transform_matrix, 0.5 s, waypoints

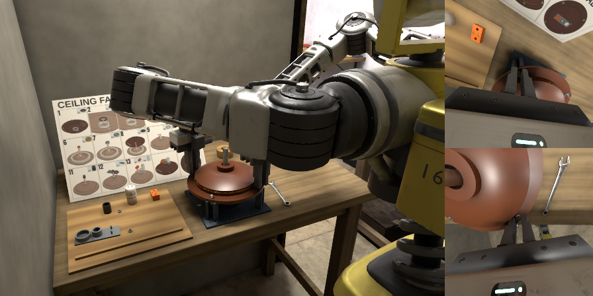R 363 51 90, 1 0 -100, 15 -99 0, 13. L 522 179 88, 0 0 -100, 16 -99 0, 9. Base. Camera -254 493 542, 80 -42 -42, -47 -88 -1
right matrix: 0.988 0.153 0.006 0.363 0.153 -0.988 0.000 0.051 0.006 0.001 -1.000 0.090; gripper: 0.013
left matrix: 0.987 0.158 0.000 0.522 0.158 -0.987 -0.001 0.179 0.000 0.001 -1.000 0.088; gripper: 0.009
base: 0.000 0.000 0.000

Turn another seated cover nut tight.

right matrix: 0.357 0.934 0.003 0.366 0.934 -0.357 0.004 0.048 0.005 0.001 -1.000 0.090
left matrix: 0.356 0.934 0.001 0.519 0.934 -0.356 -0.003 0.183 -0.002 0.002 -1.000 0.089; gripper: 0.015
